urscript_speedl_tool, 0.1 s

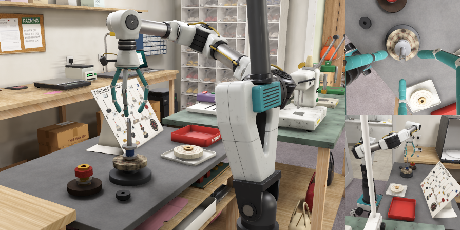R -149 277 1227, 0 100 0, 5 0 100, 66, tips 0 -39 199, 34 19 200, -34 20 200. Base. Camera 519, 0 23 97, 100 0 0

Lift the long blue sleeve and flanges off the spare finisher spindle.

speedl(in_tool([-0.002, 0.006, 0.139, 0.00, 0.00, 0.00]), a=5)
rq_move(158)
set_thumb([0.000, 0.000, 0.000])
set_index([0.000, 0.000, 0.000])
set_middle([0.000, 0.000, 0.000])
set_base([0.000, 0.000, 0.00])
